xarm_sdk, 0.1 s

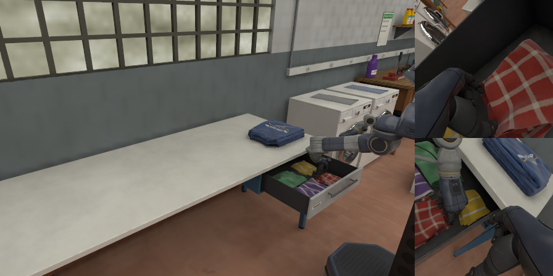R 444 -241 813, -5 8 -100, 88 47 0, 66, tips 15 -8 124, 15 101 125, 6 44 74, -10 40 66, -21 39 60. L 489 -95 643, 0 1 -100, 6 100 1, 33, tips 15 -15 125, 15 -83 125, 6 -43 74, -10 -40 66, -22 -39 59. Base. Camera -325 1504 1611, 72 -57 -40, -62 -79 0
right.set_servo_cartesian([443.5, -240.7, 812.8, -179.9, -5.3, 118.0])
right.set_gripper_position(582)
right.move_thumb(15.1, -8.2, 124.2)
right.move_index(15.0, 101.5, 125.0)
right.move_middle(6.1, 43.6, 74.2)
right.move_ring(-10.0, 40.3, 66.1)
right.move_little(-21.4, 39.1, 59.9)
left.set_servo_cartesian([488.7, -95.1, 643.2, 179.3, -0.1, 176.5])
left.set_gripper_position(296)
left.move_thumb(14.7, -14.9, 124.5)
left.move_index(14.8, -83.2, 125.3)
left.move_middle(6.4, -43.4, 74.1)
left.move_ring(-9.8, -39.9, 65.7)
left.move_little(-21.5, -39.0, 59.4)
base.move(0.0, 0.0, 0.0)

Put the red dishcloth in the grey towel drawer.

right.set_servo_cartesian([443.7, -240.7, 812.7, -179.9, -5.3, 118.0])
right.set_gripper_position(580)
right.move_thumb(15.2, -8.4, 124.5)
right.move_index(15.0, 101.0, 125.5)
right.move_middle(6.1, 43.6, 73.8)
right.move_ring(-9.9, 40.0, 66.2)
right.move_little(-21.1, 39.1, 60.1)
left.set_servo_cartesian([488.5, -91.7, 639.4, 178.5, 0.1, 175.5])
left.set_gripper_position(344)
left.move_thumb(14.7, -8.8, 124.5)
left.move_index(14.7, -82.3, 125.3)
left.move_middle(6.4, -43.3, 74.1)
left.move_ring(-9.8, -40.0, 66.1)
left.move_little(-21.6, -39.1, 59.7)
